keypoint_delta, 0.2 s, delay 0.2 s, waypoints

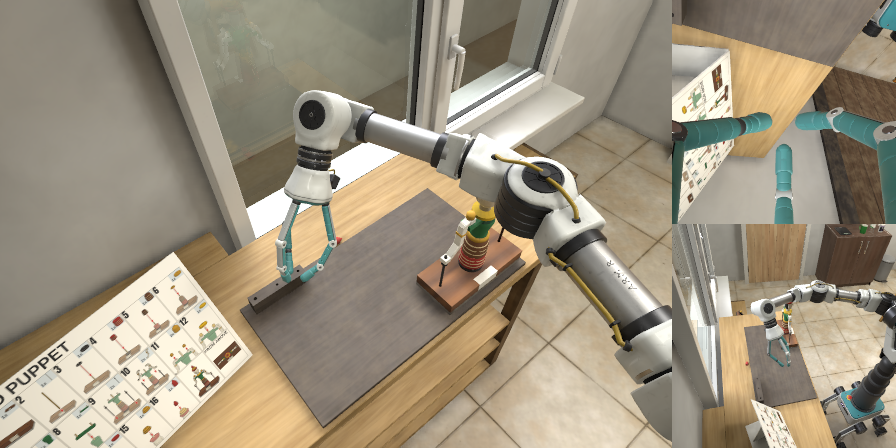R -126 692 470, -24 81 -54, 51 -36 -78, 25, tips 0 -19 199, 16 9 199, -16 9 199. Base. Camera 950, -5 76 65, 100 7 0

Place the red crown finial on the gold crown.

R492506497501497495496501503t500502500i499499501m502499501 B500499500
